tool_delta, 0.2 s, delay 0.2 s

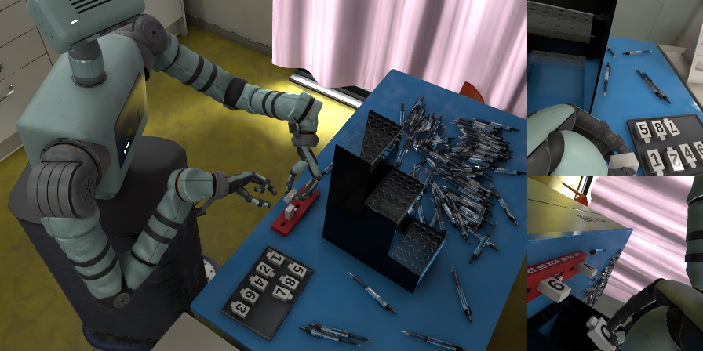R 8 951 742, 85 37 -38, 40 0 91, 14, tips 13 20 104, 13 58 105, 6 36 62. L 63 944 750, -61 57 -55, -79 -40 46, 9, tips 13 -28 104, 19 -49 105, 3 -50 105. Base. Camera 1081, -1 76 65, 100 1 0

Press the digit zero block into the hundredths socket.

R491446541500556500501t500499500i499500500m500500501 L485501528520494538491t502484494i498511496m500505498 B500500500
